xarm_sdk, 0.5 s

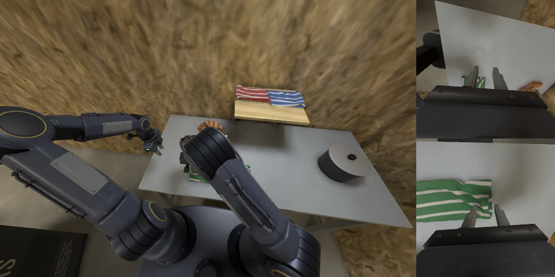R 387 150 72, 0 3 -100, -10 99 3, 40. L 416 325 161, 6 -12 -99, 99 10 5, 32. Base. Head 8 52. Camera 47 13 791, 61 8 -79, 14 -99 0
right.set_servo_cartesian([386.8, 149.8, 71.9, 178.4, -0.1, -174.1])
right.set_gripper_position(310)
left.set_servo_cartesian([415.6, 325.2, 161.5, 177.2, 7.0, 95.2])
left.set_gripper_position(251)
base.move(0.0, 0.0, 0.0)
head.move(8.0, 52.0)

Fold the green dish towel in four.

right.set_servo_cartesian([385.0, 155.9, 47.5, 178.0, -0.2, -175.6])
left.set_servo_cartesian([415.7, 324.9, 161.6, 177.2, 7.0, 95.2])
base.move(0.0, 0.1, 0.0)
head.move(7.9, 51.9)
